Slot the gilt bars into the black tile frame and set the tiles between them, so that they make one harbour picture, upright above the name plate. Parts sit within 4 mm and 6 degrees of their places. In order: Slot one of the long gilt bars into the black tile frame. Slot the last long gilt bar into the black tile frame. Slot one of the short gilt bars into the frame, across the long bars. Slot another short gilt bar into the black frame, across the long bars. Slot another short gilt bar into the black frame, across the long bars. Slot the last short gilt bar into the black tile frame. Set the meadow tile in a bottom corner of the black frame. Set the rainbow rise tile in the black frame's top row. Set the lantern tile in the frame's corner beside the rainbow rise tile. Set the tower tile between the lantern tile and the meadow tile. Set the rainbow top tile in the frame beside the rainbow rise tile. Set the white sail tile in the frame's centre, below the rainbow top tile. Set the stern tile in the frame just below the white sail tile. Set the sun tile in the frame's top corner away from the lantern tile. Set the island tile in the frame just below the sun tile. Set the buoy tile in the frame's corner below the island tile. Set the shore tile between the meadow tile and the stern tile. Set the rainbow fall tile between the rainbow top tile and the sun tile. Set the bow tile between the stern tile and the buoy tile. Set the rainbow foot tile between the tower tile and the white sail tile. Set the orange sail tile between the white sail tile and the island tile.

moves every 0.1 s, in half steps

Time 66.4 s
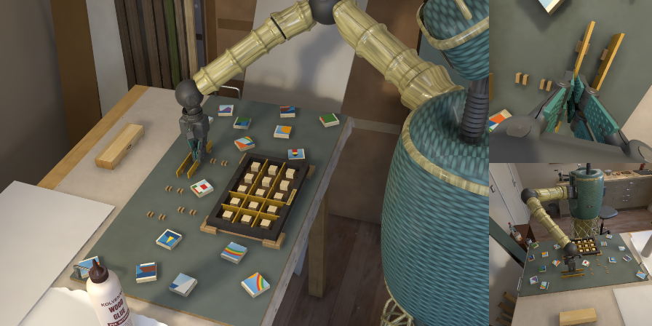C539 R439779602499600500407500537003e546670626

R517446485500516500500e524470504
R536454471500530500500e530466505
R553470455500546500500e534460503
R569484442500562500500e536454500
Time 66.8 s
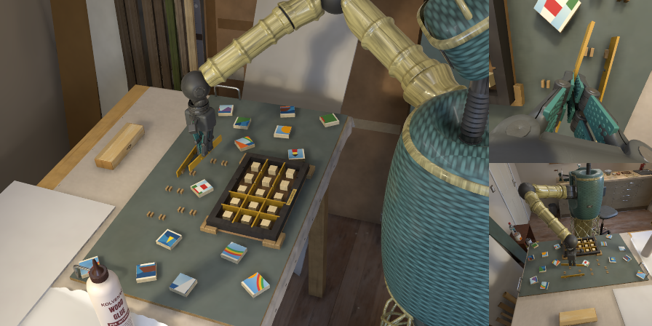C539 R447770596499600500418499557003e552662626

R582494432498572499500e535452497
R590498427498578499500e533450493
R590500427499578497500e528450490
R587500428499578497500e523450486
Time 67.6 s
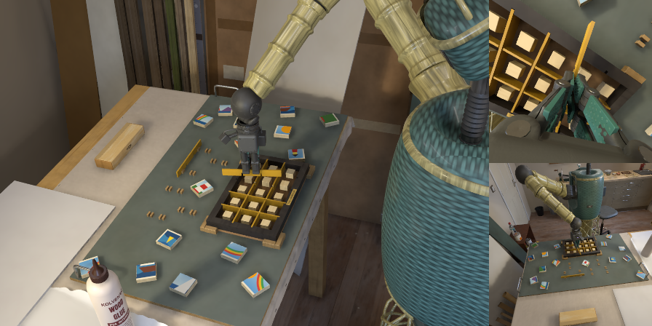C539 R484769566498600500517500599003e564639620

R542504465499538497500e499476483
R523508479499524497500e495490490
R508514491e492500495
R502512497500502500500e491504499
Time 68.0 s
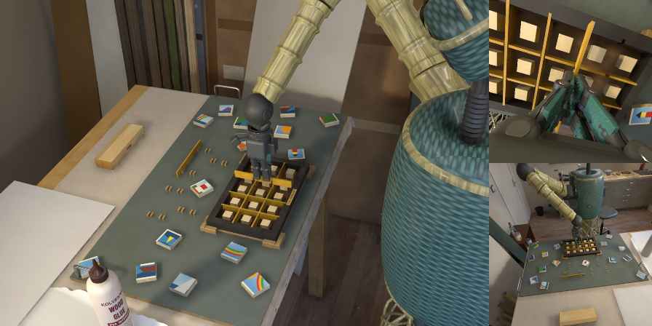C539 R490771561500600500536500593003e563636617

R501506498
hold
hold
hold
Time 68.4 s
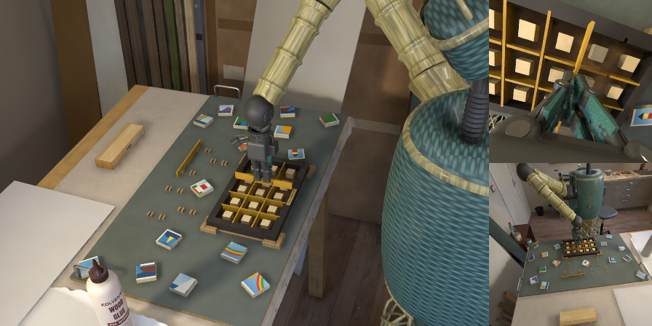C539 R490772561499600500537500593003e563636617

R500504500
R500508500
R500508500
R500504500
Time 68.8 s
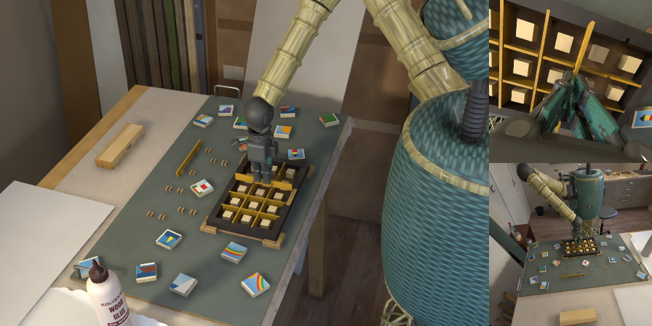C539 R490773561499600500536500593003e562637617

R502502501
hold
R502502504
R502502504
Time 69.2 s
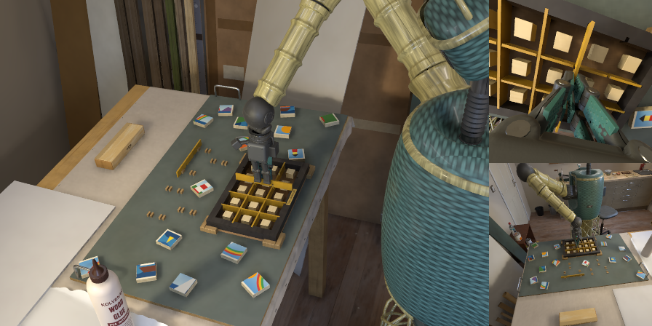C539 R490773562499600500536500593003e562637618

R501500503
R498500503
R497500501
R499502497
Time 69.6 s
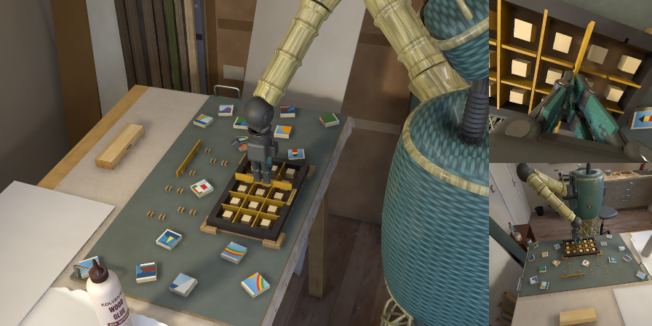C539 R490774562499600500537500593003e562637618

R500502496
hold
hold
R500498500501500506500
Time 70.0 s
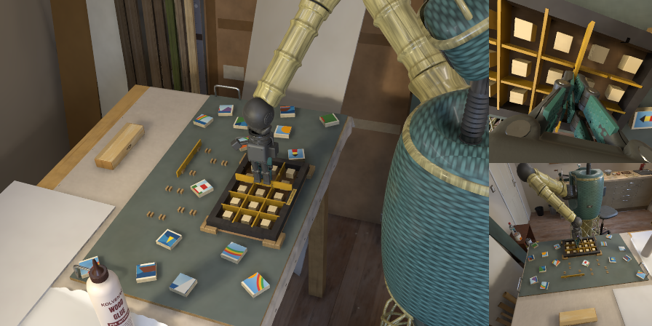C539 R490774561499600500536500593003e561637617

R500498500503500509500
R498498499
R496498495
hold
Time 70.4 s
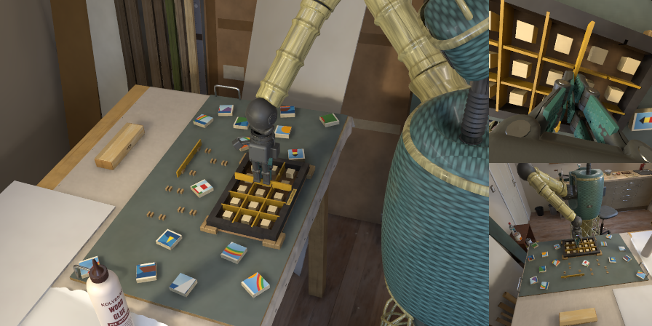C539 R490774561496600502536500593003e562635616

R498500496
R500500496
R502500494
R502500497
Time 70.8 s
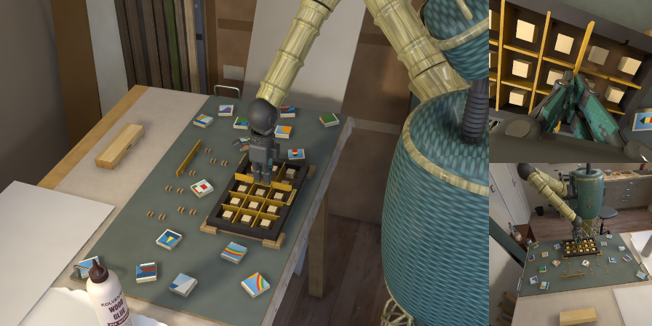C539 R490774561495600502536500593003e561635616

R502500501
R501500503
hold
hold
hold
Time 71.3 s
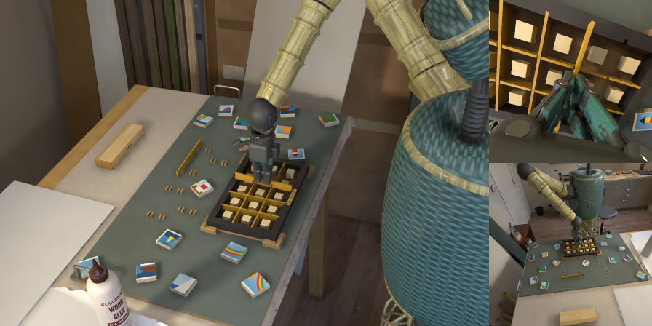C539 R490774561495600502537500593003e562635616

R501502498
R501506498
R500510500500502500500e495508504
R500510500e495510504
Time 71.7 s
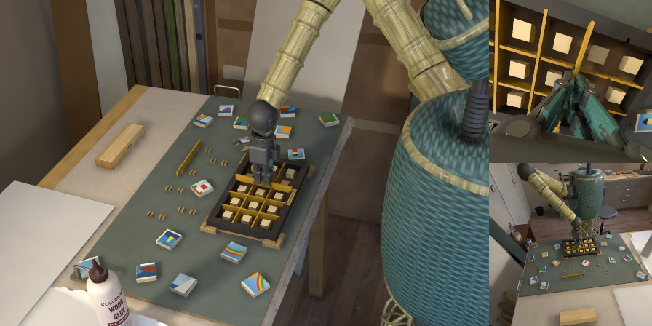C539 R490775561495600502537500593003e561636616

R500510500
R500510500
R500510500
R500510500
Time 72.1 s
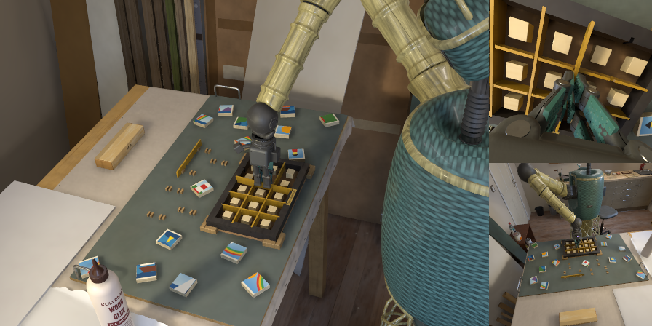C539 R490778561495600502537500593003e560637617

R500510500
R500508500
hold
R500504500
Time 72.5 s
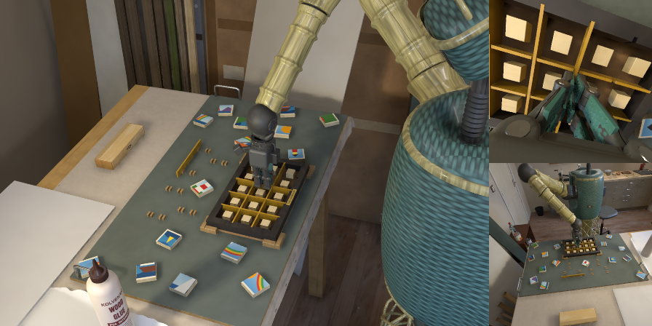C539 R490779561496600501537500593003e559638616

R500504500501500503510
R500504500501500503503
hold
R500506500
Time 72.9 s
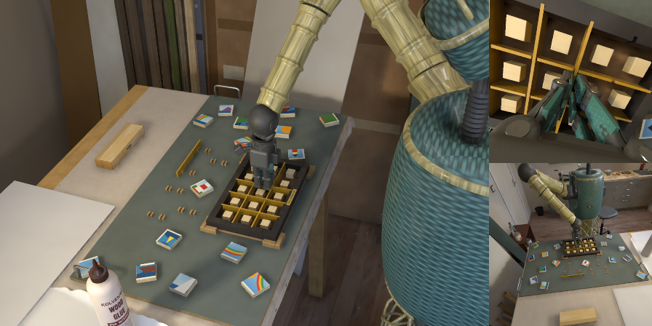C539 R490779561495600501537501593008e559638616

hold
hold
hold
hold
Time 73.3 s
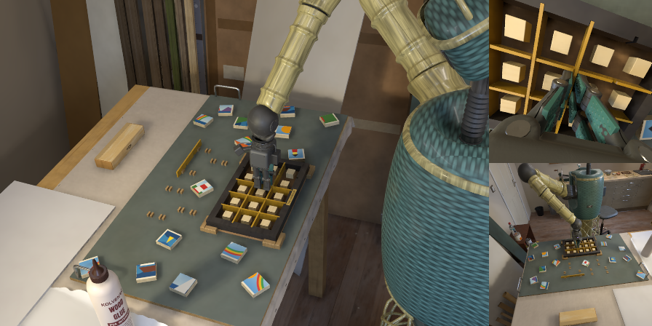C539 R490779561495600502537500593008e559638616

hold
R500488500
R501474498500500500514
R498464499501498498500e523490505
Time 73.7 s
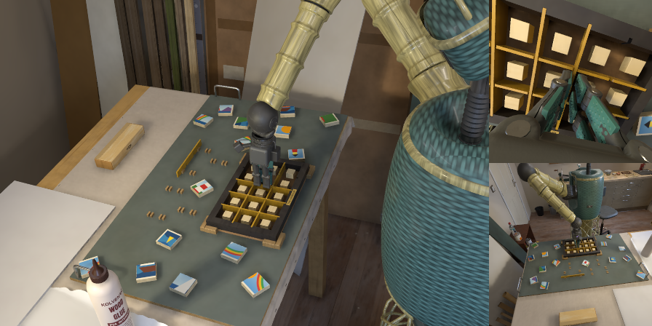C539 R490777562495600501537501593009e560636616

R492460505501494498500
R476472518500484500500
R459488533501470498500
R437500550502452497500e491540525
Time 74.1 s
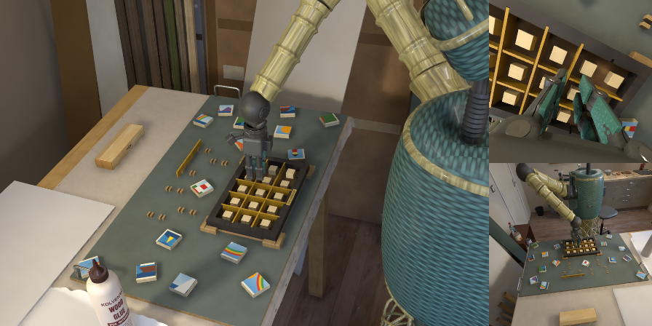C539 R483771567496600502520499598022e564637618

R416502563502438497500e485556531
R409502570501432498500
R409500574501430498500
R407498573501428498500e471554515
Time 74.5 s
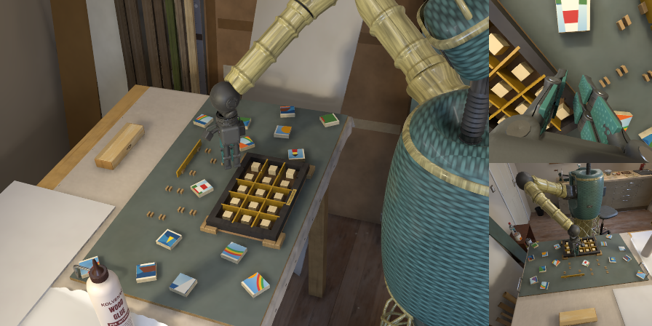C539 R464771583498600500468499595022e559649624

R403500573501426498500e465560513
R402502577501424498500e460558507
R402502577500426500500e455554499
R410500568502432501500e456550495
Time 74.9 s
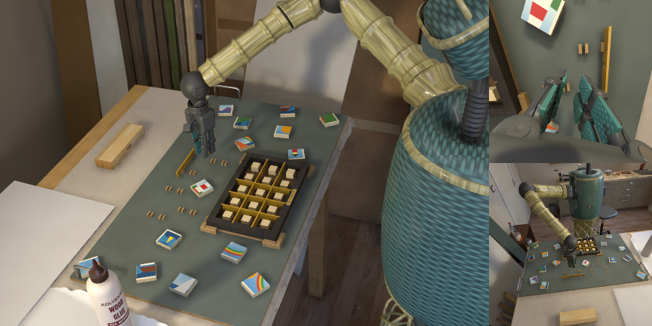C539 R442771600500600499423500563022e550662625

R423498557502440501500e458544492
R443498544502454501500e468530491
R463500528502472501500e478520493
R480498513502486501500
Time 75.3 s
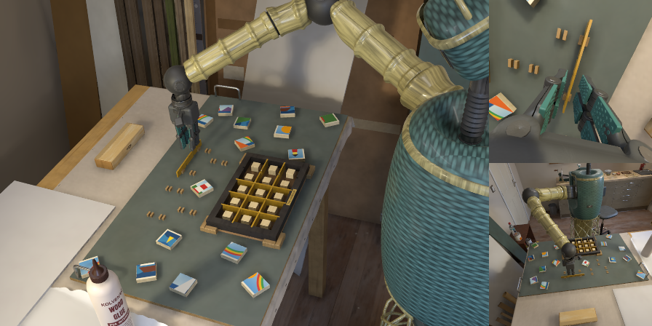C539 R431771608500600499408501538022e543670624

R492500505502494501500
R498498499
hold
hold
hold
